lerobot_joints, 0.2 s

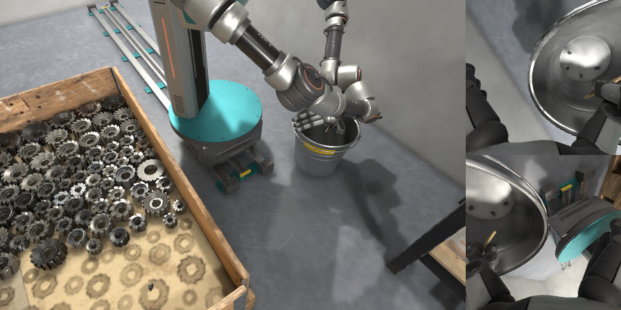R joints 54 8 -90 45 -92 85 1, 442 -46 150, -52 3 -86, -69 -60 40, 126, tips 0 -102 125, 23 100 130, 0 98 133, -23 100 130. L joints 62 10 -116 78 43 -62 112, 595 50 141, 33 9 -94, -89 -30 -34, 126, tips 0 102 125, 23 -102 129, 0 -102 129, -23 -100 130. Torso joints 348. Base. Camera 397 -924 960, -21 60 -77, 95 31 -1
{"right_j1.pos": 53.6, "right_j2.pos": 7.8, "right_j3.pos": -90.1, "right_j4.pos": 45.5, "right_j5.pos": -92.0, "right_j6.pos": 85.0, "right_j7.pos": 1.1, "right_grip.pos": 100, "right_thumb_x.pos": 0.0, "right_thumb_y.pos": -102.5, "right_thumb_z.pos": 124.7, "right_index_x.pos": 23.0, "right_index_y.pos": 100.4, "right_index_z.pos": 129.9, "right_middle_x.pos": 0.0, "right_middle_y.pos": 98.3, "right_middle_z.pos": 132.9, "right_ring_x.pos": -23.0, "right_ring_y.pos": 100.4, "right_ring_z.pos": 129.9, "left_j1.pos": 62.4, "left_j2.pos": 9.9, "left_j3.pos": -116.1, "left_j4.pos": 78.1, "left_j5.pos": 42.7, "left_j6.pos": -61.5, "left_j7.pos": 111.9, "left_grip.pos": 100, "left_thumb_x.pos": 0.0, "left_thumb_y.pos": 102.1, "left_thumb_z.pos": 125.2, "left_index_x.pos": 23.0, "left_index_y.pos": -102.1, "left_index_z.pos": 128.7, "left_middle_x.pos": 0.0, "left_middle_y.pos": -102.2, "left_middle_z.pos": 128.6, "left_ring_x.pos": -23.0, "left_ring_y.pos": -100.2, "left_ring_z.pos": 130.0, "t1.pos": 347.7, "forward.pos": 0.0, "left.pos": 0.0, "turn_left.pos": 0.0}

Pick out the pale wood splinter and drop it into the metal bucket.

{"right_j1.pos": 54.1, "right_j2.pos": 8.5, "right_j3.pos": -89.7, "right_j4.pos": 47.4, "right_j5.pos": -92.1, "right_j6.pos": 85.7, "right_j7.pos": 2.0, "right_grip.pos": 100, "right_thumb_x.pos": 0.0, "right_thumb_y.pos": -100.1, "right_thumb_z.pos": 126.5, "right_index_x.pos": 23.0, "right_index_y.pos": 102.5, "right_index_z.pos": 128.9, "right_middle_x.pos": 0.0, "right_middle_y.pos": 103.0, "right_middle_z.pos": 127.9, "right_ring_x.pos": -23.0, "right_ring_y.pos": 102.5, "right_ring_z.pos": 128.9, "left_j1.pos": 63.3, "left_j2.pos": 10.4, "left_j3.pos": -116.0, "left_j4.pos": 79.8, "left_j5.pos": 43.0, "left_j6.pos": -62.3, "left_j7.pos": 112.5, "left_grip.pos": 100, "left_thumb_x.pos": 0.0, "left_thumb_y.pos": 100.2, "left_thumb_z.pos": 126.5, "left_index_x.pos": 23.0, "left_index_y.pos": -103.0, "left_index_z.pos": 128.3, "left_middle_x.pos": 0.0, "left_middle_y.pos": -102.8, "left_middle_z.pos": 128.1, "left_ring_x.pos": -23.0, "left_ring_y.pos": -102.2, "left_ring_z.pos": 128.1, "t1.pos": 331.3, "forward.pos": -0.1, "left.pos": 0.0, "turn_left.pos": 0.0}
